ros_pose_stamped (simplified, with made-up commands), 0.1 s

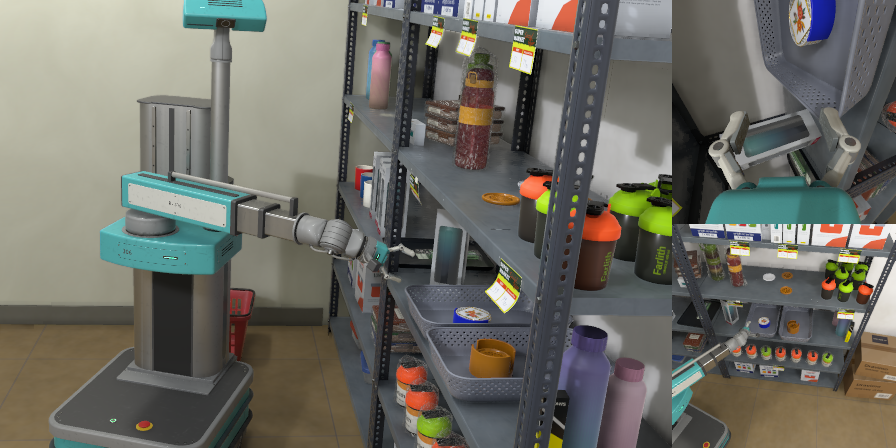R 198 762 858, -24 90 -37, 10 -35 -93, 63. Camera 2046 938 1507, -94 -19 -28, -21 98 6
pose: {position: {x: 0.1978, y: 0.7622, z: 0.8577}, orientation: {x: -0.819, y: -0.112, z: 0.073, w: 0.558}}
gripper: {position: 0.0626}

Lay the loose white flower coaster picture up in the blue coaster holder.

pose: {position: {x: 0.1929, y: 0.7366, z: 0.8579}, orientation: {x: -0.818, y: -0.100, z: 0.067, w: 0.562}}
gripper: {position: 0.0699}
